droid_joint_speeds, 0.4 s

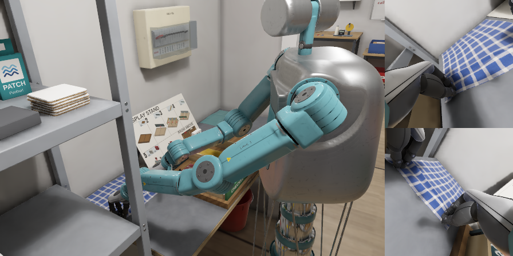R joints 39 -4 -47 58 -11 -66 64, 556 -36 16, 2 0 -100, 97 -25 2, 0, tips 14 41 126, 21 49 125, 4 46 125. L joints 53 7 -51 38 30 -38 18, 636 132 16, 2 -1 -100, -98 20 -2, 0, tips 14 -41 126, 21 -49 125, 4 -47 125. Torso joints 388. Base. Camera 214 899 742, 17 -89 -42, -99 -17 -4

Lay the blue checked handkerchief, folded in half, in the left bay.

[0.07, 0.08, -0.17, 0.10, 0.15, -0.09, 0.08, 1.00, 0.000, 0.000, 0.000, 0.000, 0.000, 0.000, 0.000, 0.000, 0.000, -0.01, 0.05, 0.00, 0.14, -0.02, -0.09, 0.05, 1.00, 0.000, 0.000, 0.000, 0.000, 0.000, 0.000, 0.000, 0.000, 0.000, -0.001, 0.000, 0.000, 0.000]
